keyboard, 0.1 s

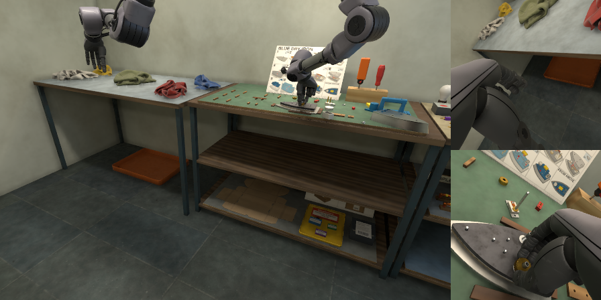R 365 305 1174, -1 100 1, 62 0 78, 17, tips 15 31 124, 22 63 125, 5 64 125, -12 43 56, -28 40 51. L -545 156 1167, 0 100 0, 47 0 -88, 96, tips 15 12 123, 26 -105 124, 5 -106 125, -16 -106 122, -40 -102 103. Base. Camera 1141, 0 43 90, 100 -1 0

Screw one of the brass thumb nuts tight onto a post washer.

R> e12 x15
